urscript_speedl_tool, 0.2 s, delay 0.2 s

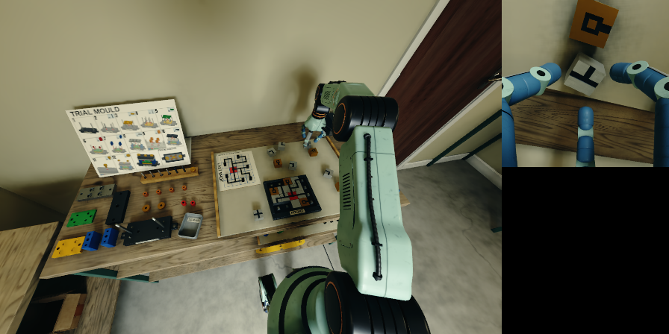R 297 625 635, -1 100 0, -100 -1 4, 54, tips 0 -35 147, 30 18 147, -30 18 146. Base. Camera 682, 0 80 59, 100 0 0

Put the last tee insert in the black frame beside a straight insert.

speedl(in_tool([0.000, -0.001, 0.032, 0.00, 0.00, 0.00]), a=5)
rq_move(219)
set_thumb([0.000, 0.028, 0.000])
set_index([-0.019, -0.011, 0.001])
set_middle([0.017, -0.011, 0.001])
set_base([0.000, 0.000, 0.00])
